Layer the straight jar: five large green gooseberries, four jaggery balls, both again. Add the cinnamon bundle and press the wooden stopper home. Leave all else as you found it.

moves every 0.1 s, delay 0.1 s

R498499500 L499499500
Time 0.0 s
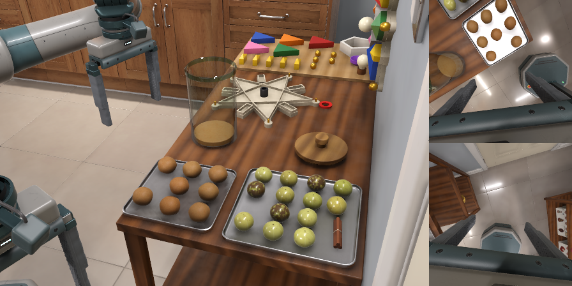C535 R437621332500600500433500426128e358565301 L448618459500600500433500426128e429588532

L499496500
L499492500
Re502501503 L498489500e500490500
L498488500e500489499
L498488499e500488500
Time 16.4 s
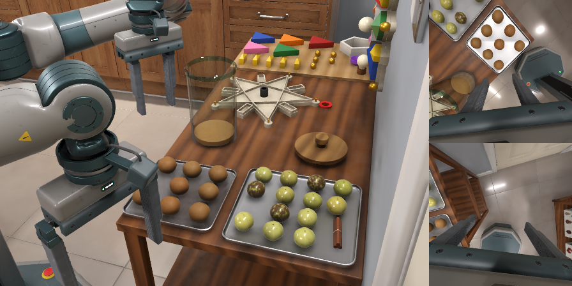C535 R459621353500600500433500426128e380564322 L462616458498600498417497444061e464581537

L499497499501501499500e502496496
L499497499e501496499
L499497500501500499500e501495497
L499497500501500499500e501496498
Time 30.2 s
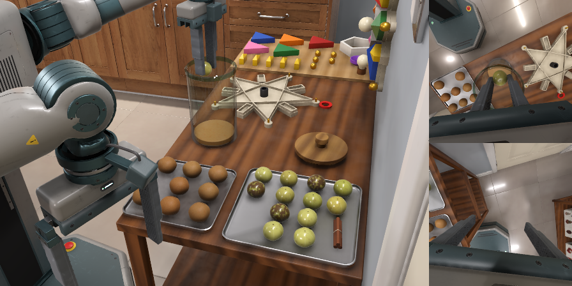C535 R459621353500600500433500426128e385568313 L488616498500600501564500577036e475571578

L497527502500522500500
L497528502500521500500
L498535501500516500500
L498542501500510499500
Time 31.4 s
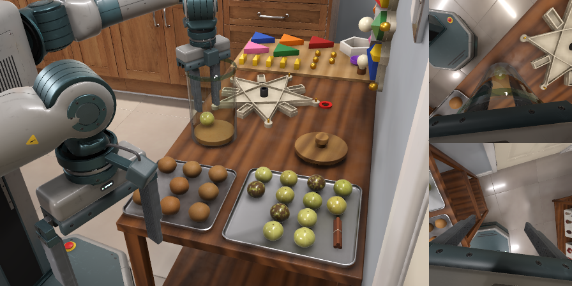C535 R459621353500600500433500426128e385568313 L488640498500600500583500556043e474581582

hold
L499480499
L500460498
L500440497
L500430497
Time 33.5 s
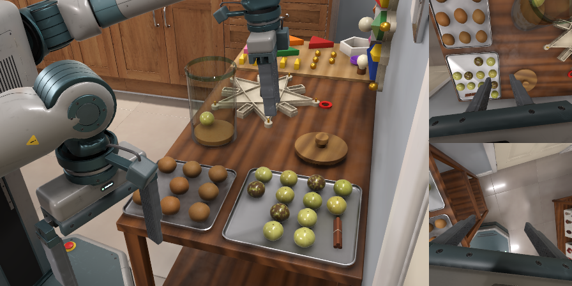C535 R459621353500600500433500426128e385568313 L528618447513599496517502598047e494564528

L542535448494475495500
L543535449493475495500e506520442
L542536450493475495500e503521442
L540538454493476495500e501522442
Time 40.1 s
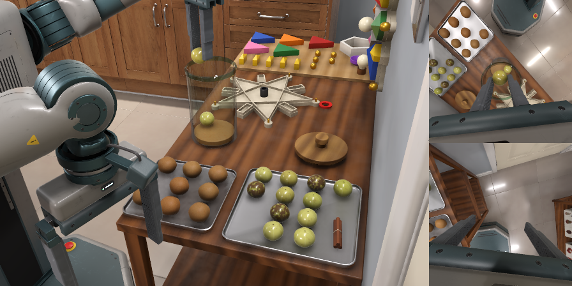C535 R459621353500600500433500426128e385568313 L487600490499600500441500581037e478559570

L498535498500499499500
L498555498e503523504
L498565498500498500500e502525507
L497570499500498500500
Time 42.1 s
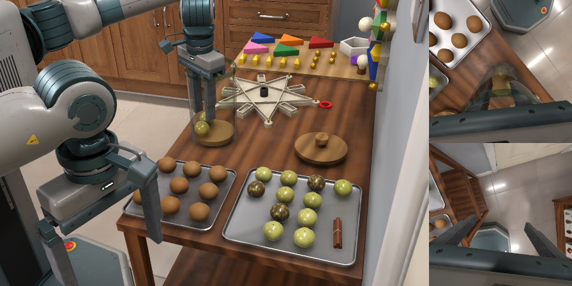C535 R459621353500600500433500426128e385568313 L486640489499600500439499579043e480576573

L500479500499500499500
L500460500
L501440501e498474496
L500431502e498469494
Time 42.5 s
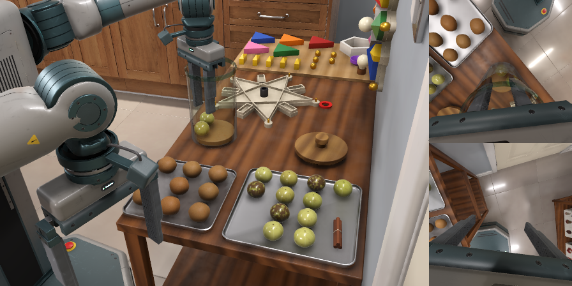C535 R459621353500600500433500426128e385568313 L486630489500600499439501579043e479572573

L501426502e498466492
L502427500501499500500
L509438486500494500500
L518454469500488500500
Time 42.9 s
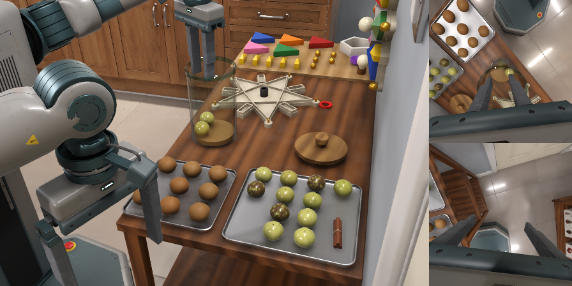C535 R459621353500600500433500426128e385568313 L487607488500600499438501578043e479561570

L526476454500483500500
L531494445501481500500
L530508441501481500500e523490443
L528517440500480499505
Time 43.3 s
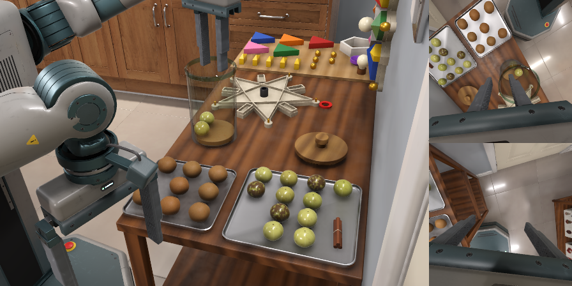C535 R459621353500600500433500426128e385568313 L496602472499600500424499565043e485556553

L525523440500480499500
L522527440499480499500
L521529440499480499500
L520531440499481499500
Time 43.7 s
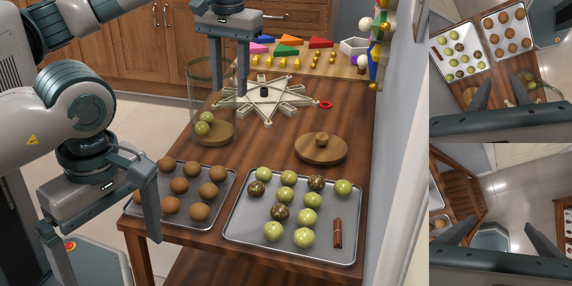C535 R459621353500600500433500426128e385568313 L504610452499600500411499546048e491556535

L520531441499480499500e512511441
L519532440499480499500e509511440
L519531440499480499500e506511439
L519531440499481499500
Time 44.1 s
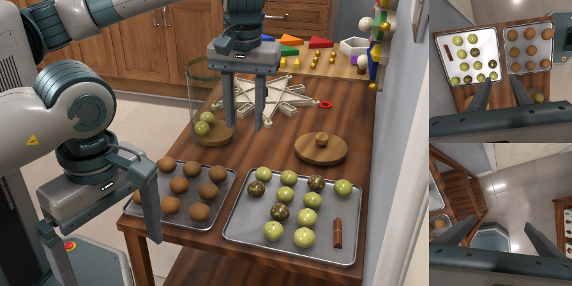C535 R459621353500600500433500426128e385568313 L510620433499600500403499525048e494559516

L519531441499481499500
L520532442500480499500
L519534443499480499500
L518536447499481499500
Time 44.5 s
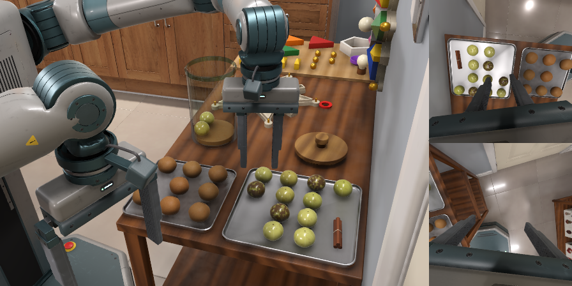C535 R459621353500600500433500426128e385568313 L516630413499600500400499504048e493565495

L514537458499483499500
L510535471499486499500
L505525485
L502514494
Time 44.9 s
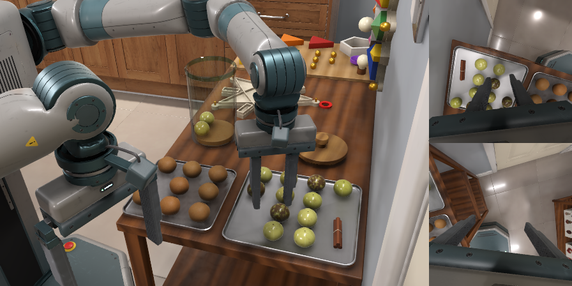C535 R459621352500600500433500426128e385568313 L520642402499600500401499487048e491572482

hold
L500501501500499499500
hold
L499500501
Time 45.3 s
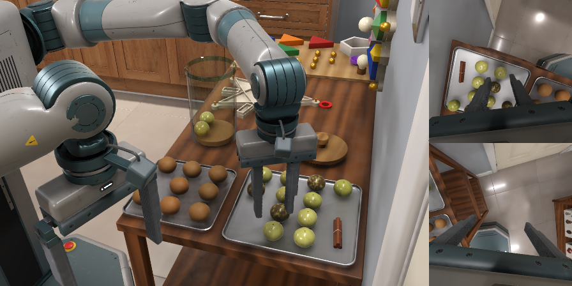C535 R459621353500600500433500426128e385568313 L520643401500600500401500486048e491573482

hold
L499499501
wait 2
L500499503e499498499
hold
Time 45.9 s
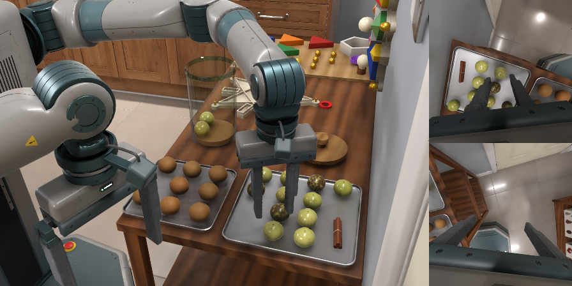C535 R459621352500600500433500426128e385568313 L520643401500600500401500486048e491573482

hold
hold
hold
L499512501
L499525501
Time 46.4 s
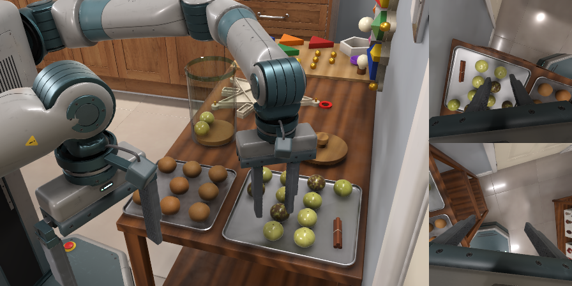C535 R459621352500600500433500426128e385568313 L520643401500600500401500486048e491572482

L499534501
L499532501
L499521501
hold
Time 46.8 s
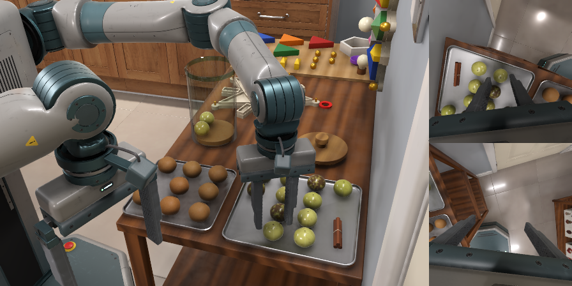C535 R459621352500600500433500426128e385568313 L520653401500600500401500486048e492578482

hold
L499500501500500500497
L499500501500500500496
hold
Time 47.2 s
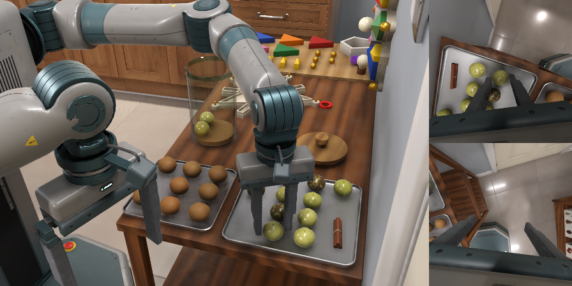C535 R459621353500600500433500426128e385568313 L520655401500600500401500486044e492579482

L499499501500500500497
hold
L499498502499500500497
hold
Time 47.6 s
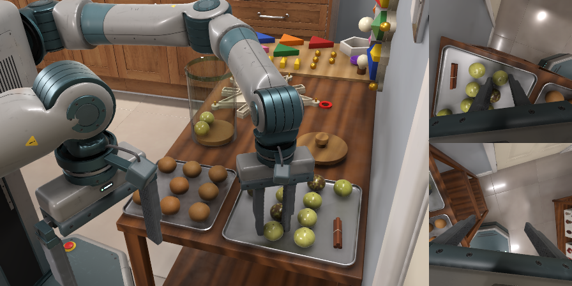C535 R459621352500600500433500426128e385568313 L520655401500600500401500486038e492579482

L500499502500500500497
L499499501
hold
L499496501
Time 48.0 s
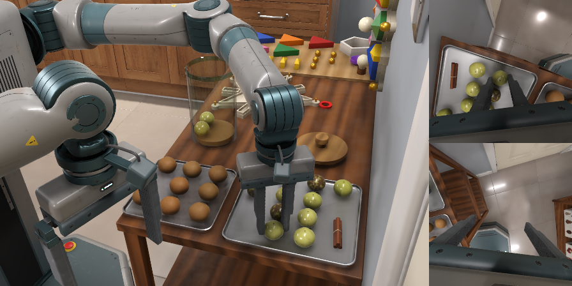C535 R459621353500600500433500426128e385568313 L520655401500600500401500486036e492579482

L499482501
L499464503e498481500
L496448512499498500500e500470512
L492441524499495500500
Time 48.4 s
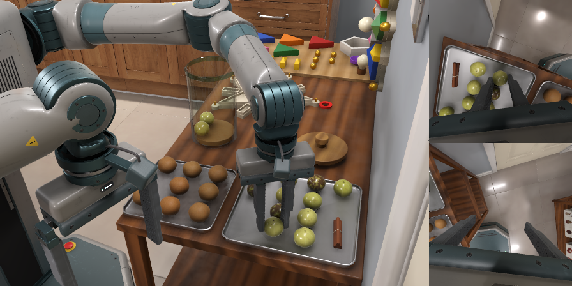C535 R459621352500600500433500426128e385568313 L520649402500600500401500486036e492574483

L487445540500492500500
L483452552500491501500
L480459560500491501500
L478462563500491501500e502478563
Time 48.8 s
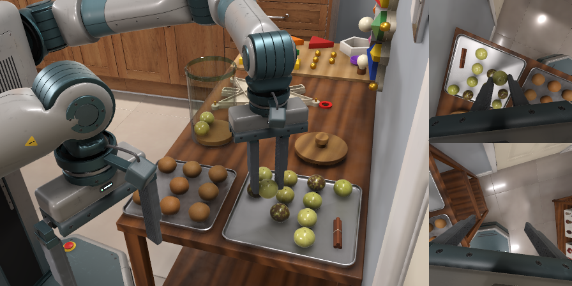C535 R459621352500600500433500426128e385568313 L516632414501600499403500478036e494564500

L478463565500491501500e498477563
L477463564501491501500
L477463565501491501500
L477463564501491501500
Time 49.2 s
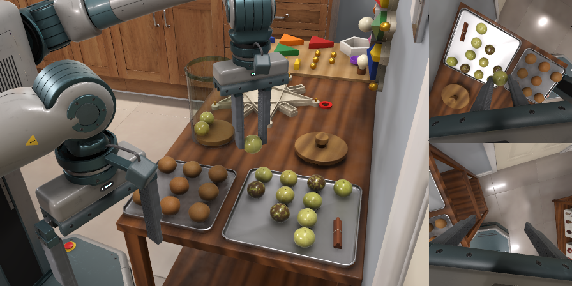C535 R459621353500600500433500426128e385568313 L510620434501600499405500468036e493556521

L478463565500491501500
L478464565500491501500
L478467566500491501500e481489559
L477471567501491501500
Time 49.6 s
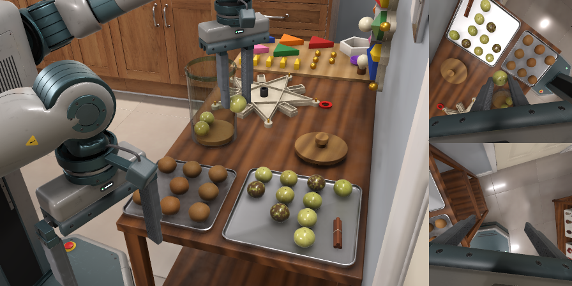C535 R459621353500600500433500426128e385568313 L503608455500600499409500459036e488552541

L478477569501491501500
L479484569501491501500
L482491563501492501500
L485496553501493501500
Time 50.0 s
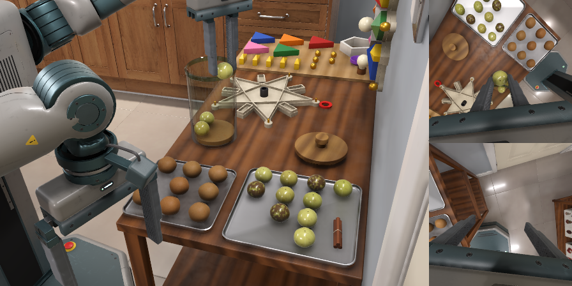C535 R459621353500600500433500426128e385568313 L497601477500600499413500450036e481552561

L490499535
L494499519
hold
hold
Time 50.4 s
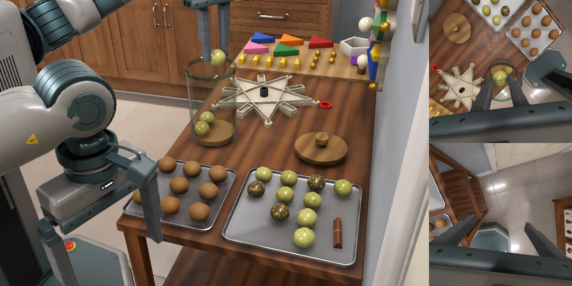C535 R459621353500600500433500426128e385568313 L495601488500600500416500446036e477555569

hold
hold
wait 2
L498499498
hold
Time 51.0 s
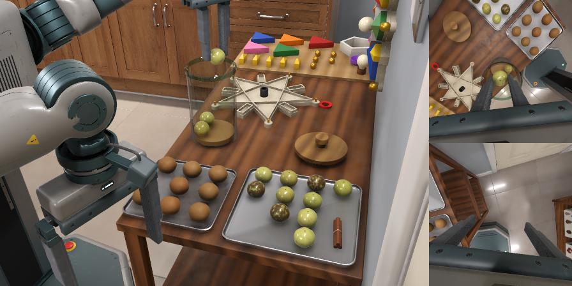C535 R459621353500600500433500426128e385568313 L495601488499600500416500446036e477555569

hold
hold
hold
L499516500500500499500
L500534500e502513504
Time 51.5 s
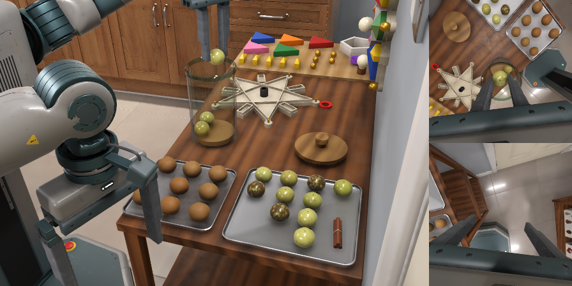C535 R459621353500600500433500426128e385568313 L494601488500600500416500446036e478555568

L501554499500499499500e503521507
L501565499e504526507
L501570499e505528505
L500569499
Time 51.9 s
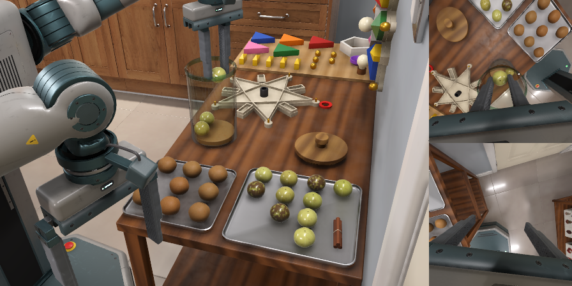C535 R459621353500600500433500426128e385568313 L495618487500600500416500445036e479562570

L499560499
L499548499
L499531499
L499516499499500500506
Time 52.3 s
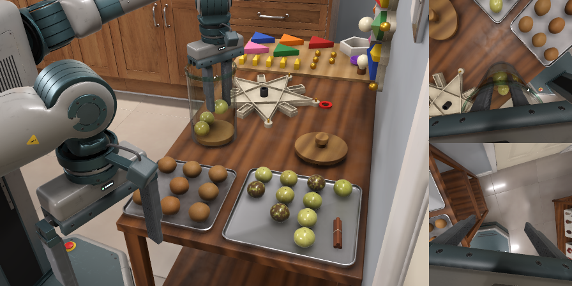C535 R459621353500600500433500426128e385568313 L495637487500600500416500445036e480569571

hold
L499501500
hold
hold
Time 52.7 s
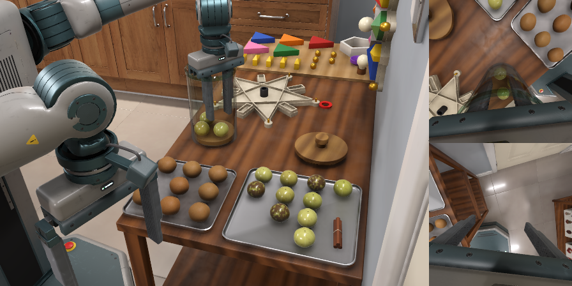C535 R459621353500600500433500426128e385568313 L495640487500600499416500445042e480570571

hold
L499480501501499500500
L498460501
L498439501
L496430502e496470495
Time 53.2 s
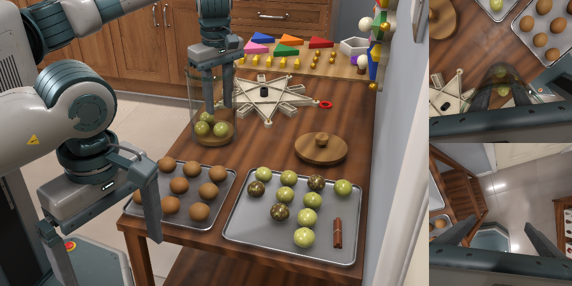C535 R459621353500600500433500426128e385568313 L495631487500600500417500444042e479567571

L496425502e495467495
L499426501e496467492
L512438490500498499500e503471481
L528456477500496499500e511476468
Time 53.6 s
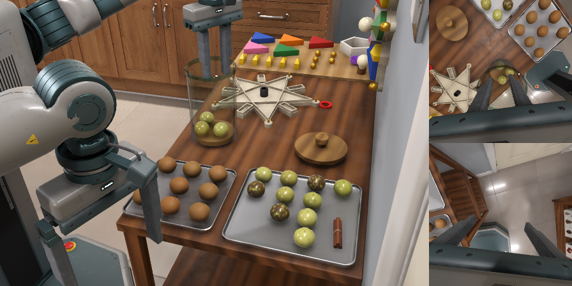C535 R459621353500600500433500426128e385568313 L496607487500600500417500444042e478557569

L541479465500494498500
L549499459500494498500
L551515457499493497500
L550524457499493497505
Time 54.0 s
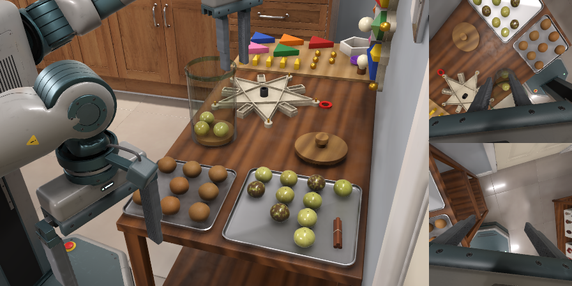C535 R459621353500600500433500426128e385568313 L510604475502600500421501439042e484553555

L549530457499493497500e521509452
L548533457499493497500e520511450
L548534457499493497500e518513450
L548535457499493496500e517516448
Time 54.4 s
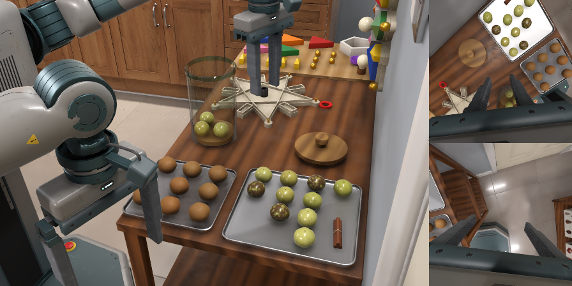C535 R459621353500600500433500426128e385568313 L525613461503600499426502433047e490556539

L548535457498493496500e516519446
L548535457498494496500e514520443
L548535457498494496500e512522440
L547536457499494497500e508524436
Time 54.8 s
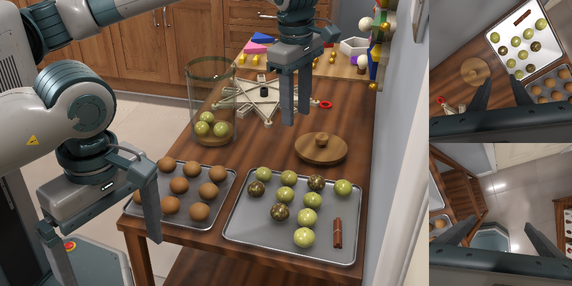C535 R459621353500600500433500426128e385568313 L541624446506600498431503427047e494561522

L546537458499493497500e505527433
L543539462499493497500e502530434
L535539470498494496500e501530446
L526537479499495497500e498527458
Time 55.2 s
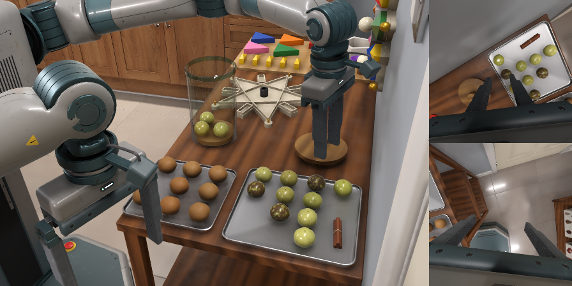C535 R459621352500600500433500426128e385568313 L555636433508600498437503422047e495569502

L515527489499497497500
hold
hold
hold
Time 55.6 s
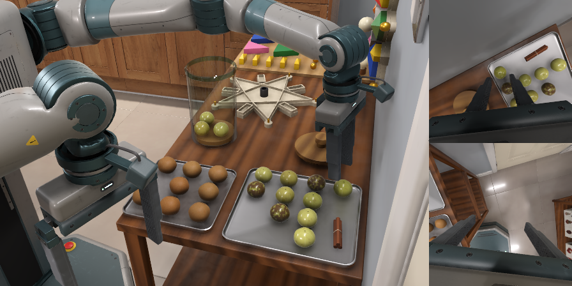C535 R459621353500600500433500426128e385568313 L559643430510599497439504421047e495574496

hold
hold
hold
L501512501
L502525501
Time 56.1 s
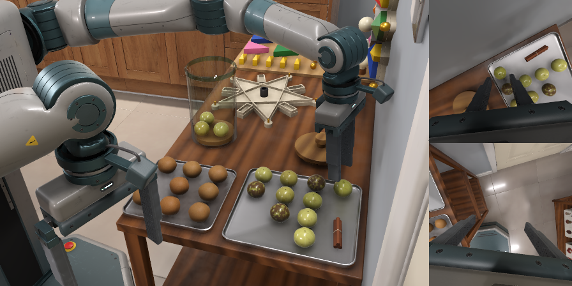C535 R459621353500600500433500426128e385568313 L559644430510599497439504421047e495574497

L502533500
L502531500
L501521500499500500500
hold
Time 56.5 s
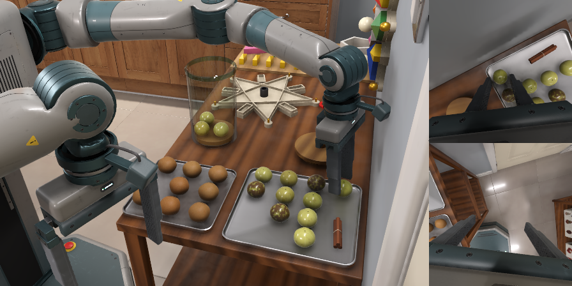C535 R459621353500600500433500426128e385568313 L560654430510599497439504421047e495580495

hold
L499500501500500500497
L499499501500500500496
L498499501500500500497
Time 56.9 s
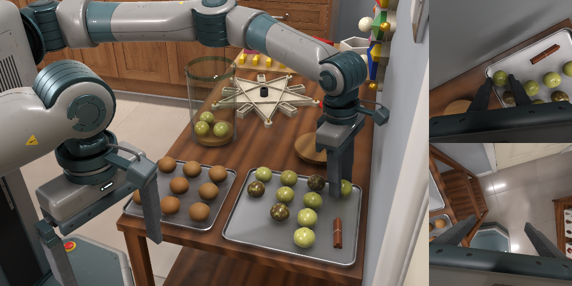C535 R459621353500600500433500426128e385568313 L560655430510599496439503421043e495581495

hold
L498498501500500500497
L499498501
L499498501500500500497
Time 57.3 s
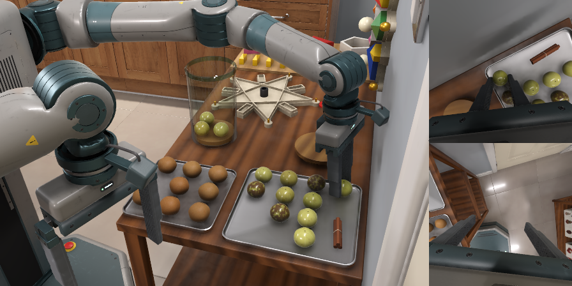C535 R459621353500600500433500426128e385568313 L560655430510599497439503421038e495581496

hold
L499496501
L497482501
L494464503500498500500
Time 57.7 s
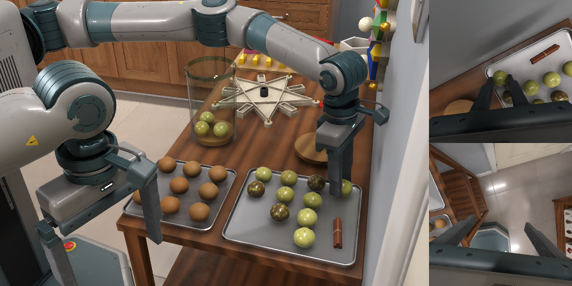C535 R459621353500600500433500426128e385568313 L560654430510599497439503421037e495580496

L486448509499492501500e499469514
L477441518499484502500
L466444529499478502500
L458451537498475503500
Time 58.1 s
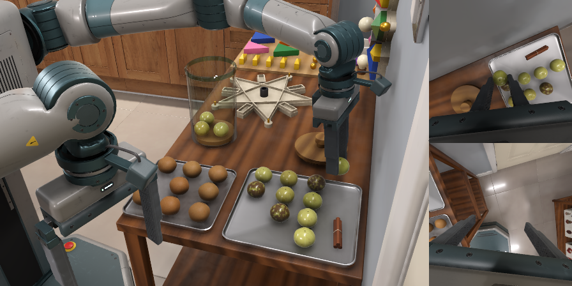C535 R459621353500600500433500426128e385568313 L554637434509600497450502413037e495569504

L453457543498474503500
L451459545498474504500e492473559
L449460545499474504500
L448460545499474504500
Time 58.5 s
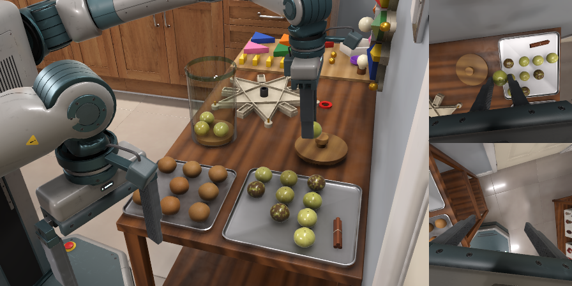C535 R459621353500600500433500426128e385568313 L540623448508600497477499403037e493560525

L448460545500474504500
L449461546500474504500
L449461546500474504500e481482547
L449463547500474504500e479483547
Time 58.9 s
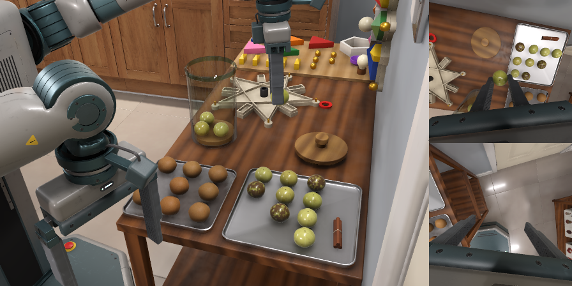C535 R459621353500600500433500426128e385568313 L524611463505600498506498400037e488553543

L449467549500474503500e477486548
L449473552500474503500e475492551
L451481556500474503500e474499552
L453488557500475504500e473505552
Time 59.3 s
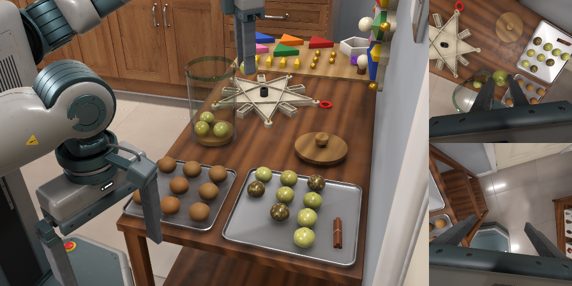C535 R459621353500600500433500426128e385568313 L508602479503600499534498406037e480549560

L459494553500477504500e475509547
L466498545501481503500e478510539
L477499530501487502500
hold
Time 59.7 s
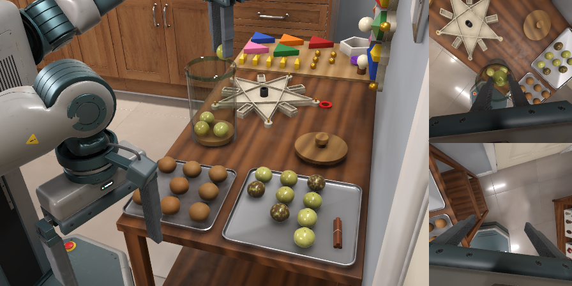C535 R459621353500600500433500426128e385568313 L497600495501600499554499416037e473552574

hold
hold
hold
L498499500
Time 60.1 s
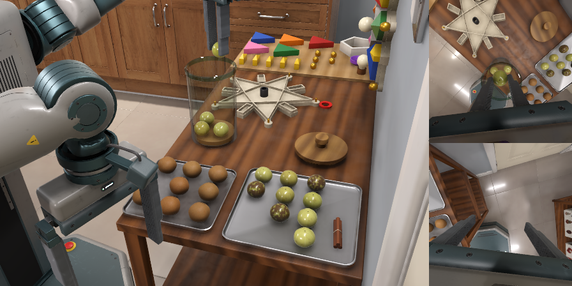C535 R459621353500600500433500426128e385568313 L496601496500600500556500417037e472553575

L498508500
L499525501500501500500
L500544501
L501560502500501500500
L500567501500501500500e504525506
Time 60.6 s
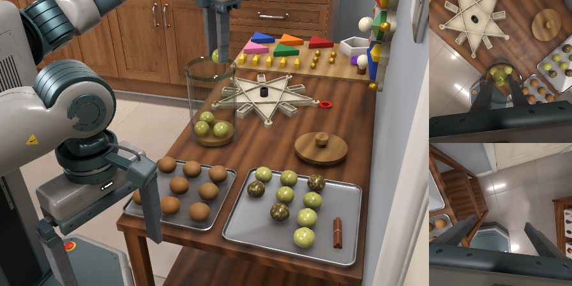C535 R459621353500600500433500426128e385568313 L496609496500600500556500417037e473558577

L500570501
L499564501
L499555501
L499539501
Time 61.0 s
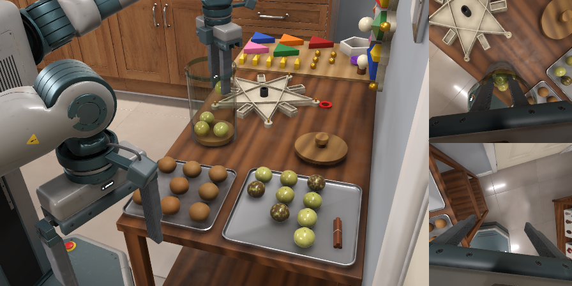C535 R459621353500600500433500426128e385568313 L497631497500600500555500417037e474566578

L499523500
L499510500500500499506
L499503500
hold
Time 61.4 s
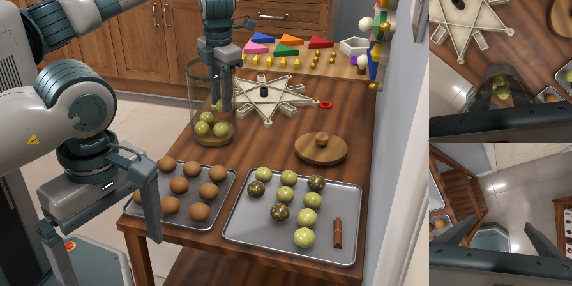C535 R459621353500600500433500426128e385568313 L497640497500600500555500416043e474568579

hold
hold
hold
L498480499
